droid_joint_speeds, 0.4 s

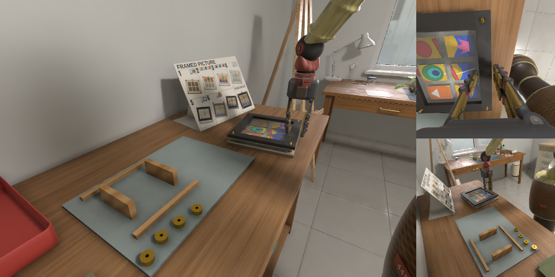R joints 53 14 47 81 0 39 -131, 370 -449 895, -1 1 -100, -98 20 1, 40. Torso joints 249. Base. Camera 490 336 1218, 24 -86 -44, -97 -26 -1

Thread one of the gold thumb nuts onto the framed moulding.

[-0.03, -0.13, -0.07, 0.06, 0.00, 0.14, -0.02, 0.72, 0.000, 0.000, 0.000, 0.000]
